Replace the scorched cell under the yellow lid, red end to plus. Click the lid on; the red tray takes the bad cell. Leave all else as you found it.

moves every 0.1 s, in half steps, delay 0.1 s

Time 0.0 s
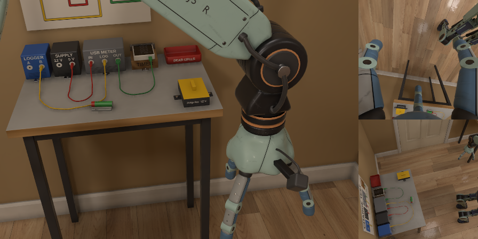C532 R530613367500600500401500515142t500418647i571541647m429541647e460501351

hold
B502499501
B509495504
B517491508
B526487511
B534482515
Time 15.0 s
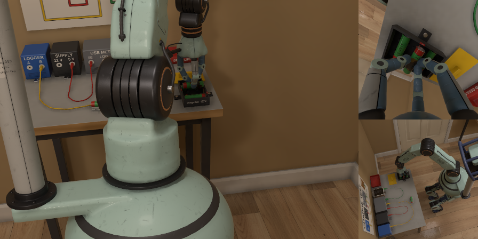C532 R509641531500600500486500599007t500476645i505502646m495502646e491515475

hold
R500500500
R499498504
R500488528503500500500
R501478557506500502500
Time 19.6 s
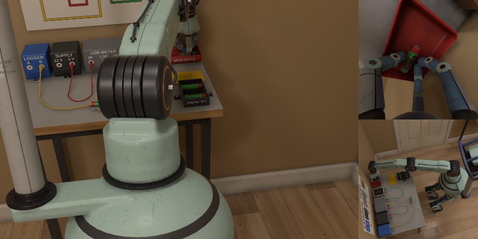C532 R505649606497598521488478597020t500463646i507504647m493504647e495575508

R499480504
R499462504
R500450497
R500462477498500499500
R501480454496502499500
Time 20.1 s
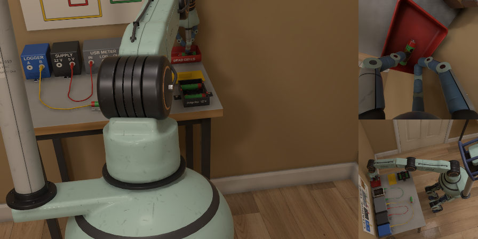C532 R505640606497598522488478597020t500463646i507504647m493504647e495567506

R502488443
R501490434497502500500
R492488417496504499500
R482486398493504499500
R470486394491504498500
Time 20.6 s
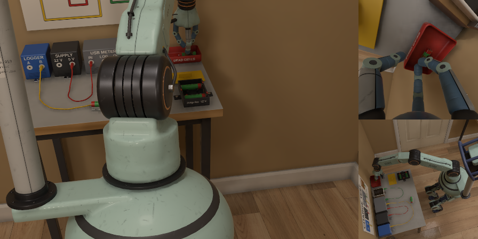C532 R504637587498598519490481598020t500463646i507504647m493504647e492538495

R459490398490504500500
R448492402490504500500
R441494407490504500500
R433496411492504501500
R428498417493504499500
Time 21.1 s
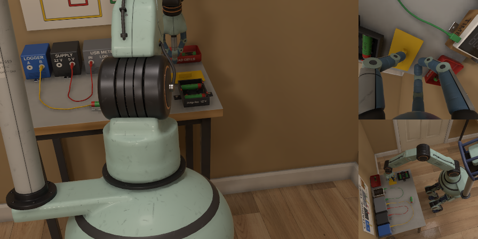C532 R491634559499599513494487599020t500463646i507504647m493504647e484519481

R423500423491504498500
R418502426490504500500
R414506428492504501500
R413508433492504501500
R411508439492504501500
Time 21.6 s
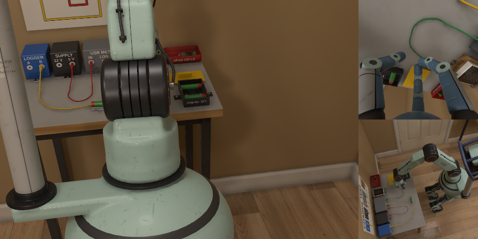C532 R469635538500600507498493600020t500463646i507504647m493504647e474512471

R410512440493504502500
R408516439493504502500
R415520442493504499500
R436522451494504501500
R459518465496502502500
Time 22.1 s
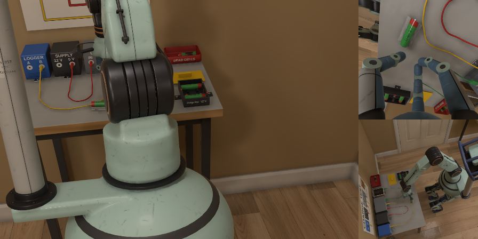C532 R445639522501600501502499600020t500463646i507504647m493504647e465511469

R481510482
hold
hold
hold
R498518496
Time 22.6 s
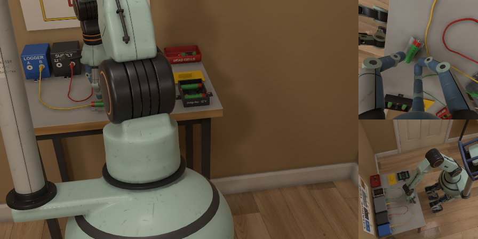C532 R441641518500600500502500600020t500463646i507504647m493504647e464511469

R498534490
R496532492
R498524496
R501518498
R500514500
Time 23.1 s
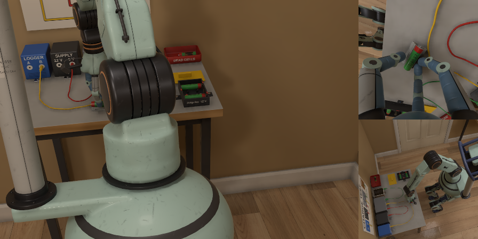C532 R441648517500600500502500600020t500463646i507504647m493504647e462515473

R500508500
R500504500
hold
Ri499501501m501501501
Rt500506501i497500499m503500499
Rt500516502i495500499m505500499
Rt500516501i494500497m506500497
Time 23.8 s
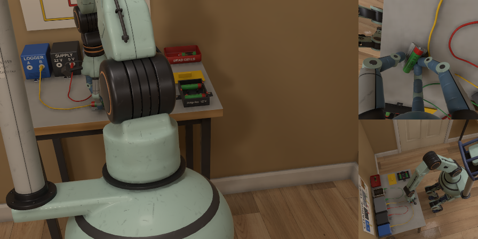C532 R441649517500600500502500600017t500466646i507503646m493503646e462515473

Rt500513500m506500497
Rt500515497i497499498m503499498
Rt500520494i499498499m501498499
Rt500524491
Rt500525489i498494498m502494498
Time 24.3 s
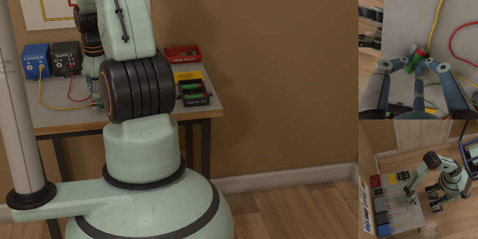C532 R441649517500600500502500600010t500480648i506508647m494508647e462515473

Rt500525486i497488496m503488496
Rt500523485i496482494m504482494
Rt500521486i494479492m506479492
Rt500519486i492478490m508477490
Rt500520486i491478490m509477489
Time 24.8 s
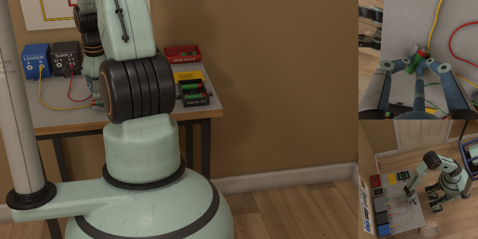C532 R441649517500600500502500600009t500481647i506507646m494507646e462515473

hold
R500502497
R501502496
R501498496
R501494496
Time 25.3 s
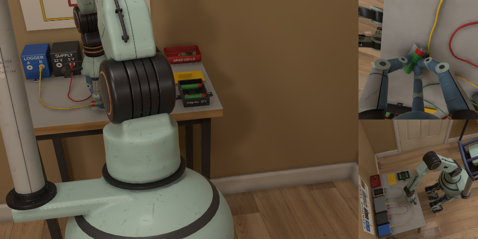C532 R441649517500600500502500600008t500477647i506503646m494503646e462515473

R498486499
R500480500
R500472500
R500462500499502502500
R499466502
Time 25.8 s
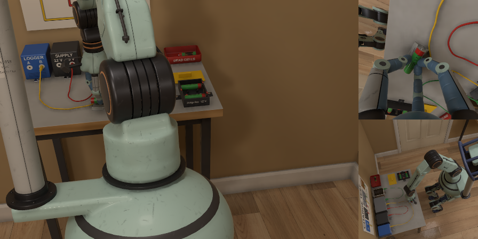C532 R441644516500600500503500600008t500477647i506503646m494503646e464511469

R500484500500500500500
hold
hold
R528488507500498500500
R558478514500496503500
